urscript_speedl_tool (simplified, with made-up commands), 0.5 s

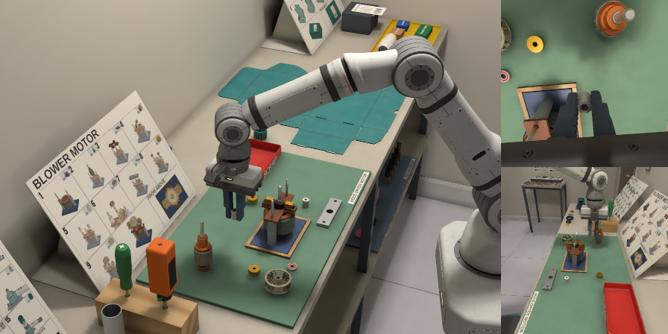R -36 954 1258, 1 100 1, -92 1 40, 14. Camera 1067, 0 55 83, 100 0 0

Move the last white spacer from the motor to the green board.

speedl(in_tool([0.014, 0.021, 0.156, 0.00, 0.00, 0.00]), a=5)
rq_move(255)
